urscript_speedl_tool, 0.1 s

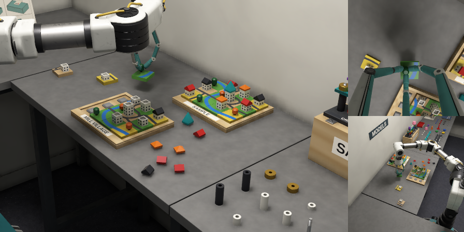R -96 748 1706, 0 100 0, 56 0 -83, 13, tips 0 -13 198, 11 6 198, -11 7 199. Base. Camera 833, 1 48 88, 100 -1 0

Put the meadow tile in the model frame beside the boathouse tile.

speedl(in_tool([-0.153, 0.028, -0.013, -0.02, 0.07, -1.57]), a=5)
rq_move(255)
set_thumb([0.000, 0.000, 0.000])
set_index([0.000, 0.000, 0.000])
set_middle([0.000, 0.000, 0.000])
set_base([0.000, 0.000, 0.00])
